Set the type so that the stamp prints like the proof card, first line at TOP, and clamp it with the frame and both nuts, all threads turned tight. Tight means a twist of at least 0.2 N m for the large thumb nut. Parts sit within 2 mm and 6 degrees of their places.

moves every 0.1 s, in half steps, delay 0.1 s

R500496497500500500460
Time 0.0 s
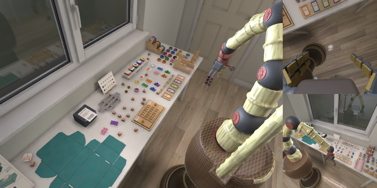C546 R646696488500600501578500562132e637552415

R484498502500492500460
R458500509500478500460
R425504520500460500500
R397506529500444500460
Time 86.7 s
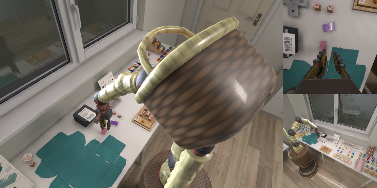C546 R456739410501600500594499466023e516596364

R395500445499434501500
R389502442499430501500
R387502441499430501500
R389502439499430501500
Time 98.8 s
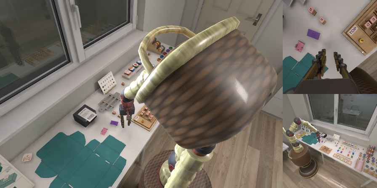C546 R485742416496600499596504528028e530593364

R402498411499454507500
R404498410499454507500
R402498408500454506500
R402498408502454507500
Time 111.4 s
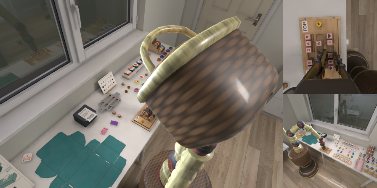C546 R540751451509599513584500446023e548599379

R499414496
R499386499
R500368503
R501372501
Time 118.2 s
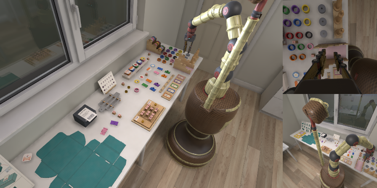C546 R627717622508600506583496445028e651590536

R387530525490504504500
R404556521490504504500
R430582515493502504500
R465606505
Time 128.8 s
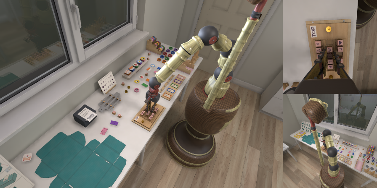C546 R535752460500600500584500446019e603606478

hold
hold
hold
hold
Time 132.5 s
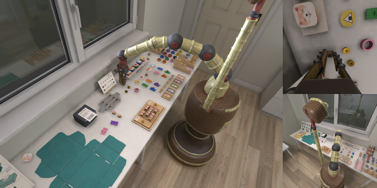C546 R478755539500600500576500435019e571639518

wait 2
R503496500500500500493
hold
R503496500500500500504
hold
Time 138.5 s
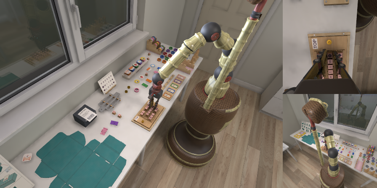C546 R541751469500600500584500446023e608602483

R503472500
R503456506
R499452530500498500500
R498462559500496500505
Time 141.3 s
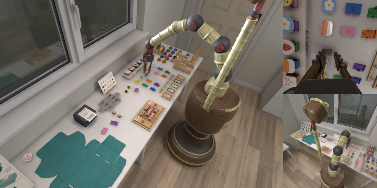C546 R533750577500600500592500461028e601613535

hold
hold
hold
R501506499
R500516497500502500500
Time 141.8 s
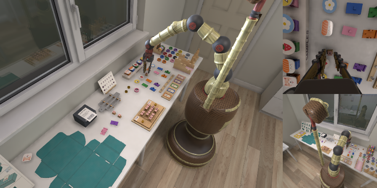C546 R533750578500600500592500461028e601613535

R500522497
R501518499500500500485
R504512499
R503504500
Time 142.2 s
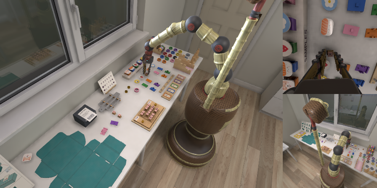C546 R532755577500600500592500460028e599616536

R503500500
hold
hold
hold
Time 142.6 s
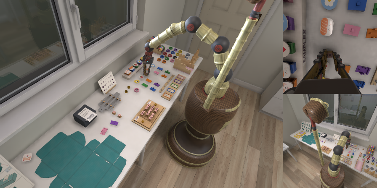C546 R532756577500600500592500460018e599616536

hold
R503496500500500500493
R503496500500500500504
hold
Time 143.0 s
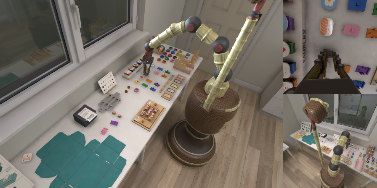C546 R532756577500600500592500460018e599616536

hold
hold
hold
R503494500
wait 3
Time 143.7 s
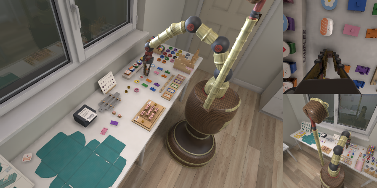C546 R533756577500600500592500460018e599616536

R501476499
R501452493
R499430469500502500500
R500428436
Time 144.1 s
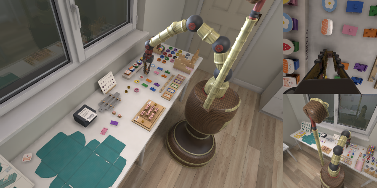C546 R532750576500600500592500460018e601614535

R497442405500504500500
R495466384500504500500
R494486374499506499500
R494492374
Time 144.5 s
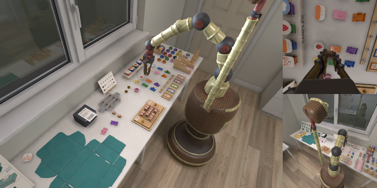C546 R531740556500600501591501458018e605605524

R494496374497504500500
R495496373499506501500
R495496373499506501500
R495494373499506501500
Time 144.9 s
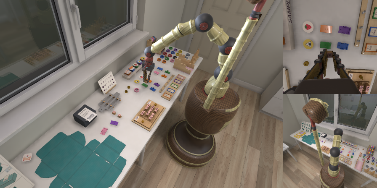C546 R529740530500600501589500454018e606602511

R494494371
R494496371497504500500
R494496371497506500500
R494496374497506500500
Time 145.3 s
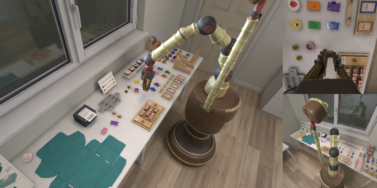C546 R528739503500600501587500451018e606600500

R492494373497506500500
R494494371
R495500373499504501500
R494506380499504501500
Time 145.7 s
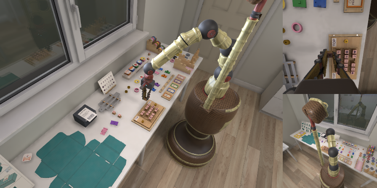C546 R526739477500600501586500448018e605601488

R494516408499504501500
R496520443
R500516475497502500500
R501504493
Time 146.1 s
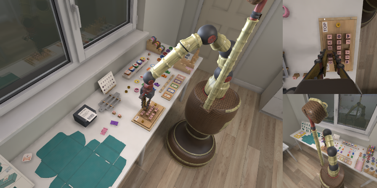C546 R525743460500600501584500446018e602605479

hold
hold
R501512499
R500528497
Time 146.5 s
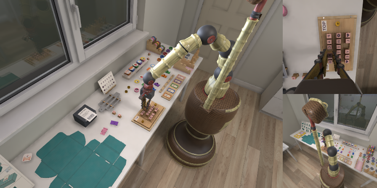C546 R525744460500600500584500446018e601605479

R501534499
R500524500
R503518500
R504516501
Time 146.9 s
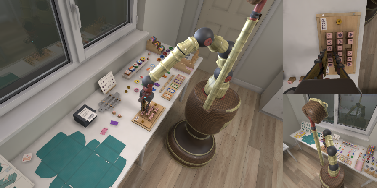C546 R524750460500600500584500446018e599608478

hold
hold
R503500500500500500510
R503500500500500500505
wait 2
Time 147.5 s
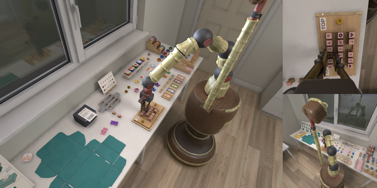C546 R524751460500600500584500446018e598609478

hold
hold
hold
R503494500
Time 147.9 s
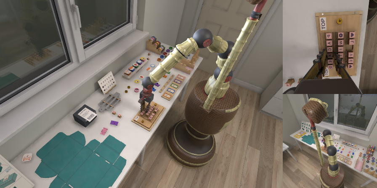C546 R524752460500600500584500446023e598609478

R501488499
R501472499
R501456504500498500500
R506452528499490501500
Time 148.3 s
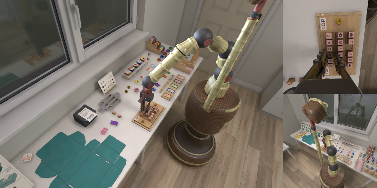C546 R524749460500600500584500446023e600607478

R511460561499478501505
R513476596499466504500
R513490621499456504500
R518498634500452503500
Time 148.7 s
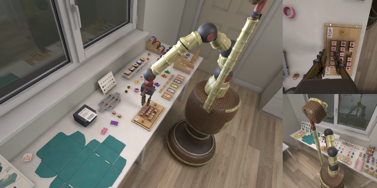C546 R526742474498600499592501462023e605602488

R518496637501450504500
R518496634500450506500
R518496634500450506500
R518498634503450506500
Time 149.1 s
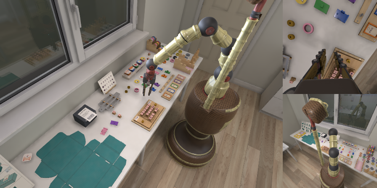C546 R529742499496600497600504492028e607600498

R516498636503450506500
R518498634503450506500
R516498636503450506500
R516498636504450507500
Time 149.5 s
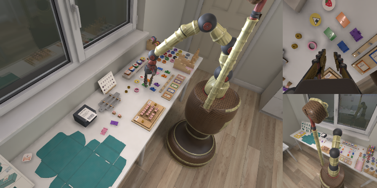C546 R533743530492600495595509531028e610601514

R516496636503450508500
R518496634504450507500
R516496636504452507500
R516498636506452508500
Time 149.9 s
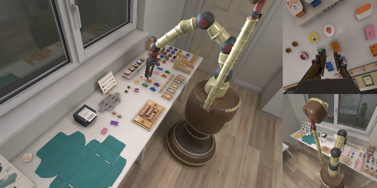C546 R535743555489599493580512559028e611603524

R516498636506450508500
R516498636506450508500
R515496634506450508500
R516498636507452510500
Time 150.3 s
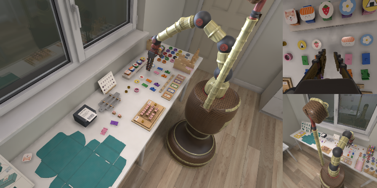C546 R539743586486599491551514585028e612610542

R516498636507452510500
R518498634509452508500
R515496634509450508500
R516496633507450510500
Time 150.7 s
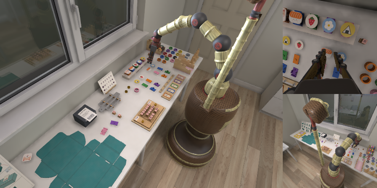C546 R542743611483598490522513597028e612616553

R516496636507452510500
R516498636509454511500
R516500633509452511500
R515504626510454510500
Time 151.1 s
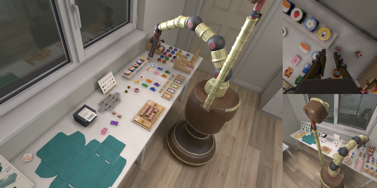C546 R545743643480597488483508598028e613634574

R513508619510458510500
R507518593509466508500
R503526564507476507500
R498522531504488504500
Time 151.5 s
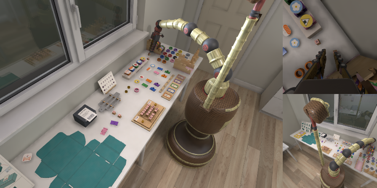C546 R547745663479597487458503591028e614649584

R499508510503496503500
hold
hold
hold
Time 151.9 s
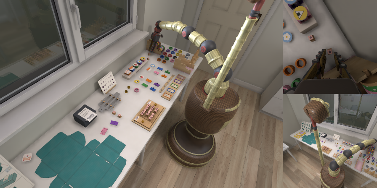C546 R547748668478597487452500588028e614656587

hold
hold
R499496496
R500496494
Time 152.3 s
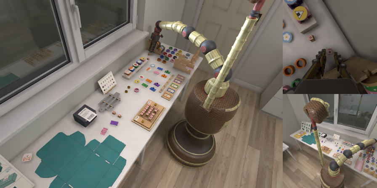C546 R547748668477597488452500588028e613656587

hold
hold
R501496496500514497500
R500498494498530493500
